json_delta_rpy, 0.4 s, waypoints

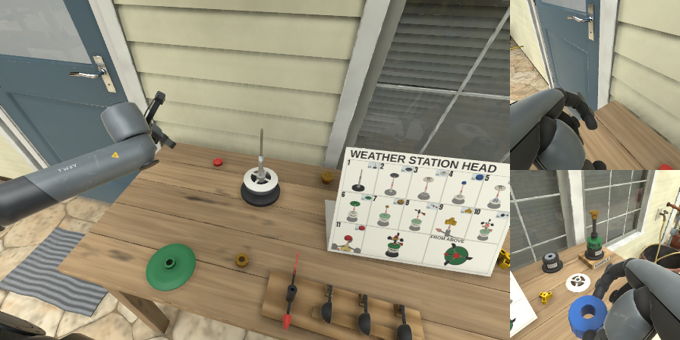R 301 -561 1074, 43 37 -82, 56 -82 -7, 23, tips 18 19 108, 26 72 109, 6 45 64, -14 43 56. L 594 443 979, 51 -24 -82, -30 -95 9, 24, tips 17 -18 107, 26 -74 109, 6 -43 75, -13 -40 67. Base. Head 17 44. Camera 129 24 1403, 69 21 -69, 29 -96 0

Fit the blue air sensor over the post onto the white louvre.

{"right": {"position": {"x": 122.3, "y": 79.3, "z": -25.5}, "rotation": {"roll": -0.1, "pitch": -0.4, "yaw": 12.3}, "grip": 0.09, "thumb": {"thumb_x": 0.8, "thumb_y": 8.1, "thumb_z": -2.1}, "index": {"index_x": -1.0, "index_y": -7.8, "index_z": -2.7}, "middle": {"middle_x": 0.0, "middle_y": 0.1, "middle_z": 0.0}, "ring": {"ring_x": 0.2, "ring_y": 0.1, "ring_z": 0.0}}, "left": {"position": {"x": 0.0, "y": 0.1, "z": -0.1}, "thumb": {"thumb_x": 0.1, "thumb_y": 0.8, "thumb_z": 0.4}, "index": {"index_x": -0.1, "index_y": 0.1, "index_z": -0.1}, "middle": {"middle_x": 0.0, "middle_y": -0.2, "middle_z": -0.7}, "ring": {"ring_x": 0.0, "ring_y": 0.0, "ring_z": 0.1}}, "head": {"pan": -0.2, "tilt": 0.0}}
